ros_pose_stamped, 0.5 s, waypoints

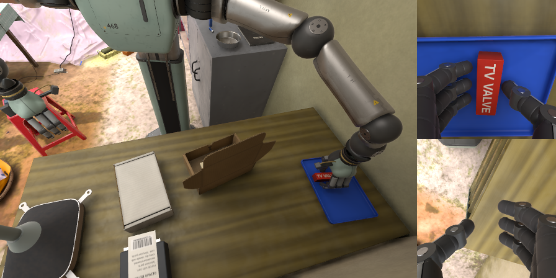R 393 -266 142, 6 12 -99, 64 76 13, 30, tips 0 -24 145, 23 23 146, 0 23 146, -23 23 146. L 450 734 26, -1 7 -100, -99 -12 0, 37, tips 0 28 145, 23 -26 147, 0 -26 146, -23 -26 147. Base. Camera 760 295 674, -57 -2 -82, -7 100 2
right_pose: {position: {x: 0.3928, y: -0.2657, z: 0.1416}, orientation: {x: 0.342, y: 0.937, z: 0.066, w: 0.009}}
right_gripper: {position: 0.0296}
right_thumb: {thumb_x: 0.0000, thumb_y: -0.0245, thumb_z: 0.1448}
right_index: {index_x: 0.0230, index_y: 0.0226, index_z: 0.1463}
right_middle: {middle_x: 0.0000, middle_y: 0.0228, middle_z: 0.1463}
right_ring: {ring_x: -0.0230, ring_y: 0.0225, ring_z: 0.1463}
left_pose: {position: {x: 0.4503, y: 0.7336, z: 0.0264}, orientation: {x: -0.747, y: 0.664, z: 0.026, w: 0.021}}
left_gripper: {position: 0.0366}
left_thumb: {thumb_x: 0.0000, thumb_y: 0.0283, thumb_z: 0.1448}
left_index: {index_x: 0.0230, index_y: -0.0258, index_z: 0.1468}
left_middle: {middle_x: 0.0000, middle_y: -0.0260, middle_z: 0.1465}
left_ring: {ring_x: -0.0230, ring_y: -0.0261, ring_z: 0.1466}
base: {forward: 0.0000, left: 0.0000, turn_left: 0.000}

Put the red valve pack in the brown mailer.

right_pose: {position: {x: 0.3927, y: -0.2658, z: 0.1416}, orientation: {x: 0.342, y: 0.937, z: 0.067, w: 0.008}}
right_gripper: {position: 0.0287}
right_thumb: {thumb_x: 0.0000, thumb_y: -0.0246, thumb_z: 0.1448}
right_index: {index_x: 0.0230, index_y: 0.0223, index_z: 0.1464}
right_middle: {middle_x: 0.0000, middle_y: 0.0230, middle_z: 0.1462}
right_ring: {ring_x: -0.0230, ring_y: 0.0223, ring_z: 0.1465}
left_pose: {position: {x: 0.4503, y: 0.7337, z: 0.0263}, orientation: {x: -0.748, y: 0.663, z: 0.025, w: 0.021}}
left_gripper: {position: 0.0191}
left_thumb: {thumb_x: 0.0000, thumb_y: 0.0206, thumb_z: 0.1448}
left_index: {index_x: 0.0230, index_y: -0.0154, index_z: 0.1468}
left_middle: {middle_x: 0.0000, middle_y: -0.0160, middle_z: 0.1465}
left_ring: {ring_x: -0.0230, ring_y: -0.0159, ring_z: 0.1466}
